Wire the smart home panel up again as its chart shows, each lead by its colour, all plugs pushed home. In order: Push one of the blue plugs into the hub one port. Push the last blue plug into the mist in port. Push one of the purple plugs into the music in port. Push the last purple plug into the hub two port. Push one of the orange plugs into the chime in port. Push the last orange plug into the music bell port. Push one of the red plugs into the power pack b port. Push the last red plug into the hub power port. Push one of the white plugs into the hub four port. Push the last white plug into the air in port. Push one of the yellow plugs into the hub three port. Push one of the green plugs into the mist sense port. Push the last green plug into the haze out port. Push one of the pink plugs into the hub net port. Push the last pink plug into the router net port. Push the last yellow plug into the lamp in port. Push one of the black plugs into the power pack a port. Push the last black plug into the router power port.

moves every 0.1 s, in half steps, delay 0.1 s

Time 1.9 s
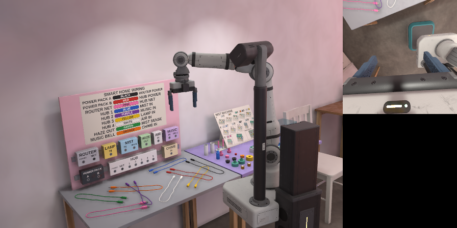C514 R510592624500600500592500539110e601553622

hold
B500500502
B500500508
B500500518
B500500530
R500500498 B500500542
R500500498 B501500552
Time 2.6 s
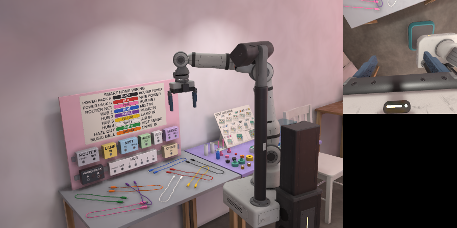C514 R510592620500600500591500542110e601553621

R500500498 B501500564
B501500576
B501500587
R500500498 B501500597
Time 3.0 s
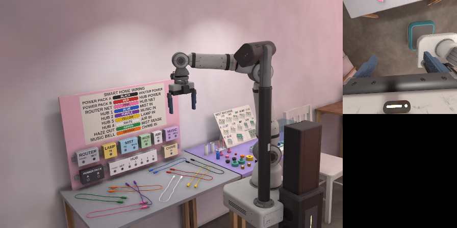C514 R510592607500600500585500552110e600553619

B502500606
R500500498500498500500 B502499613
B501499619
B501499622
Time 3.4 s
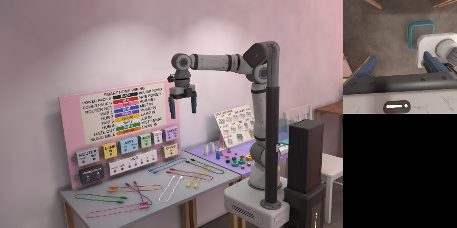C514 R512592585500600500572500569110e598553615

B502500624
B501499628
B499497628
B501500627
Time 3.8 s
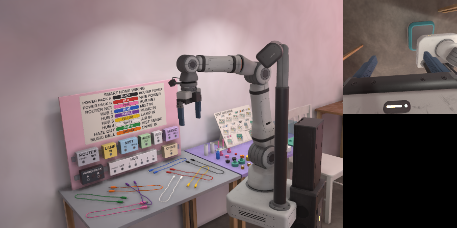C514 R520592561500600500553500585110e597553610

B503502623
B499497614
B498496607
B501501598
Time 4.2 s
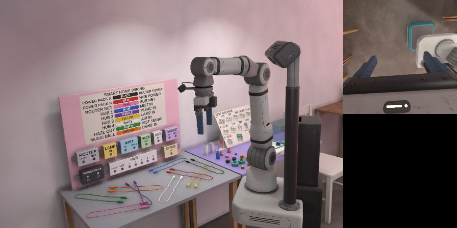C514 R537592538500600500529500596110e596553605

R483508491 B501500592
B499495580
B501497574
R496500500 B502499569
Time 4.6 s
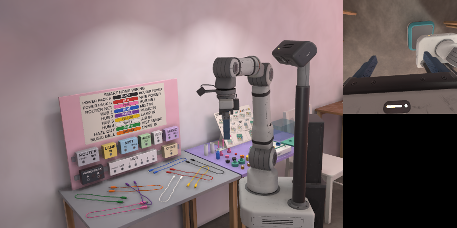C514 R553591524499600499511501599110e597553601

B500496558
R505496508 B500495548
B501497538
B501496529
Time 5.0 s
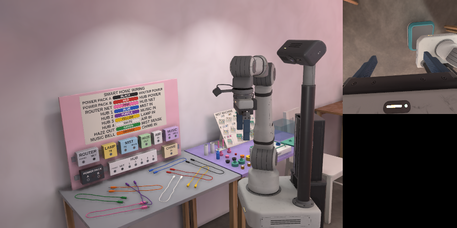C514 R562591516499600499499501600110e598553598

R496502498500502500500 B502495517
R505496508 B508495508
B516496501
B524496495
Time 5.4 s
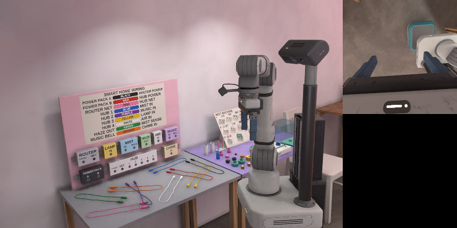C514 R562592514499600499497501600110e596553598

B531496490
B538496487
B544497484
B550497480
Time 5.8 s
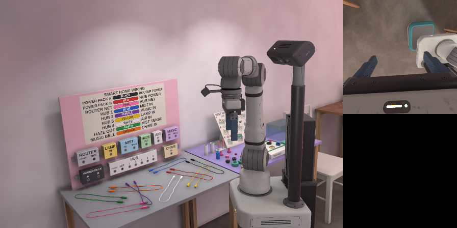C514 R544592518499600499503501600110e581553600

R498500500 B554498476
B556498472
R498500500 B557498469
B557498466
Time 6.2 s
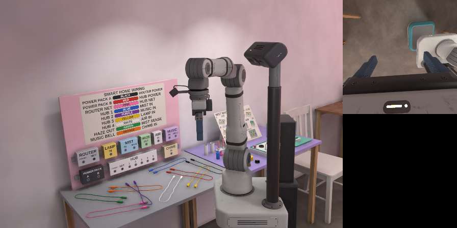C514 R515592523499600500510501600110e557553603

B555498467
B552498469
R502500500 B547498472
B542498475
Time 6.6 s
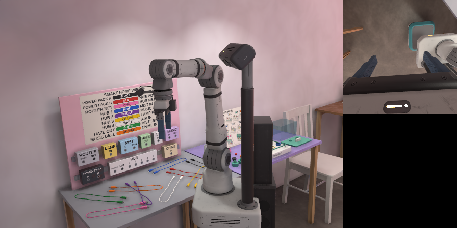C514 R485592533500600500519501598110e535553608

B535498481
B528497488
B521497495
B513497500
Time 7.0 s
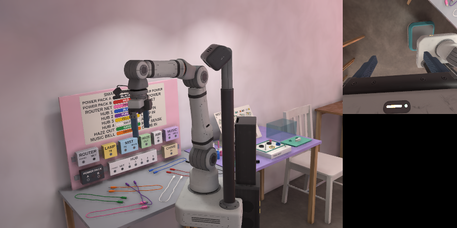C514 R466592540500600500525501597110e523553612

hold
hold
hold
hold
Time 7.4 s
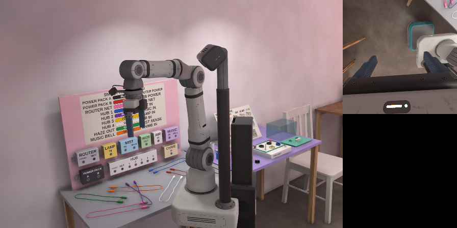C514 R465592541499600500525501597110e521553612

R500500500
hold
hold
hold
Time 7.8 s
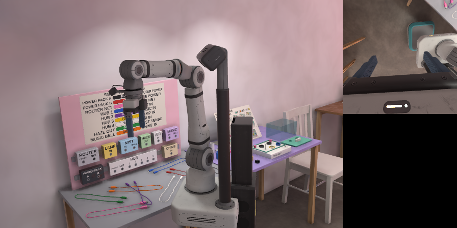C514 R464592541499600500525501597110e521553612

R500502500 B500500500
R500510500e500510500
R500522500e500522500
R500534500e500536500
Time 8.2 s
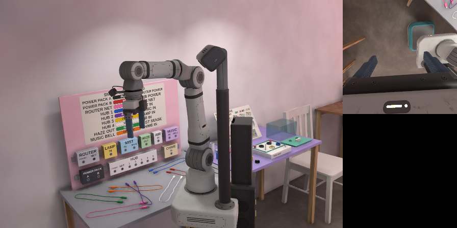C514 R464594541499600500525501597110e521555612

R500544500e500542500
R500554500e502544502
R500550500e502542502
R500544500e500542500
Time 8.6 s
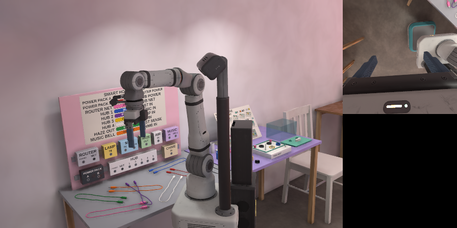C514 R464605541500600500525500597110e522563612

R500542500e500542500
R500540500e500542500
R500540500e500542500
R500540500e500542500
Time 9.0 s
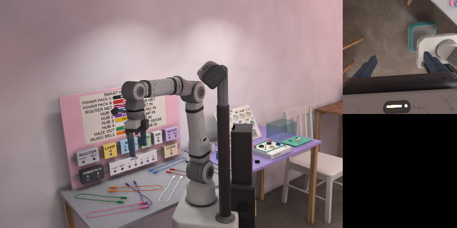C514 R464613541499600500525501597110e522572612

R500542500e500542500
R500542500e500542500
R500540500e500542500
R500538500e500542500
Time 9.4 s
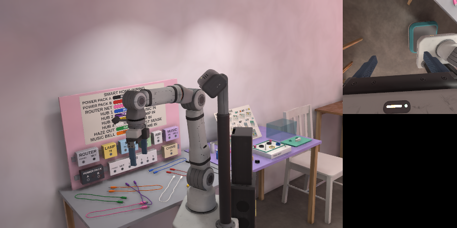C514 R464622541499600500525501597110e522581612

R500540500e500542500
R500542500e500542500
R500536500e500542500
R500526500e498540498
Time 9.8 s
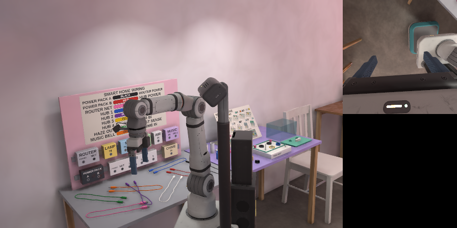C514 R464630541499600500525501597110e522590612

hold
hold
R500500500
hold
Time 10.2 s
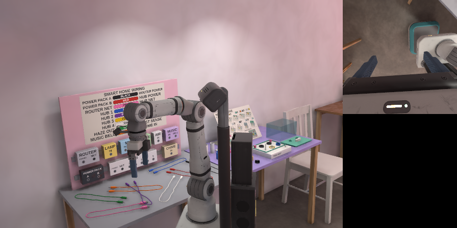C514 R464632541499600500525501597110e521592612

hold
R500508524500500500460
R497518552500500500460
R494528587500500500460
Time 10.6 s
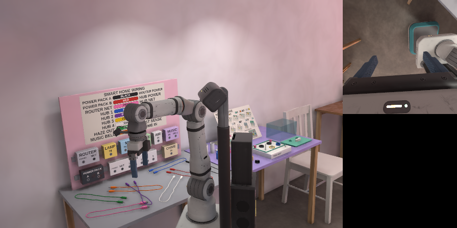C514 R464634546500600500525501597098e524592615

R491536609500500500460
R492540621500500500460
R492540623500500500460
R492540623502500500465
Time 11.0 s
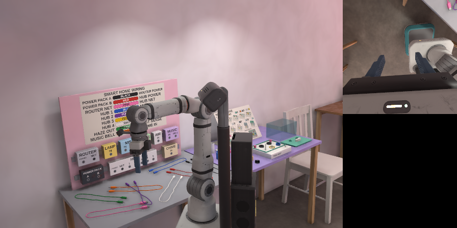C514 R462642569500600499525501597062e536593626

R492542623
R492542623502498504500
R492542623502496506500
R492540625502496506500
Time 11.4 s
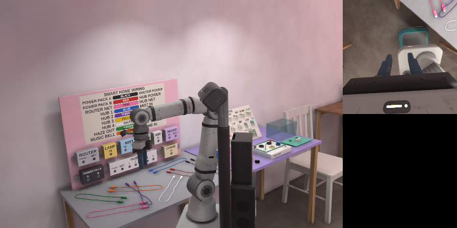C514 R461650595498600499524501597036e549595627

R490542625505494508500
R490542623505492510500
R490542621505492510500
R490540621505492512500
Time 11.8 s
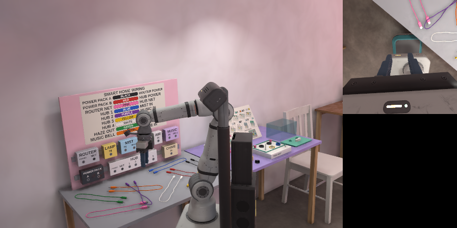C514 R459659620492600500519502598036e557596619

R490542621505492512500
R492542621505490512500
R490542621505490512500
R490542623503490514500
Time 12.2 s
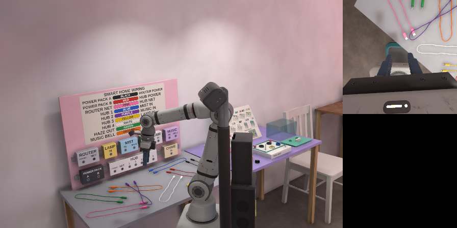C514 R458668645484599501512501599036e552596609

R490544623503490514500
R490544623503490514500
R490544623503488514500
R490544625503488514500
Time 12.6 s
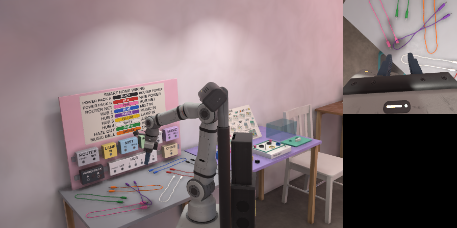C514 R456677670474597499504502600036e537593610

R490546623503490514500
R490546623503490514500
R492546623503488516500
R490548623501488516500
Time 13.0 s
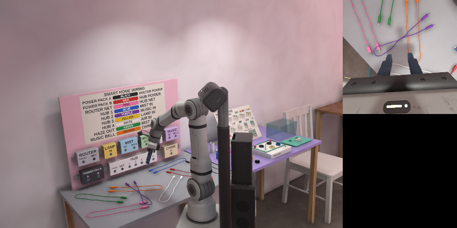C514 R455686695464593498496501600036e522592626

R490548623501490514500
R490548621501490514500
R490550619501488514500
R490552619499488514500
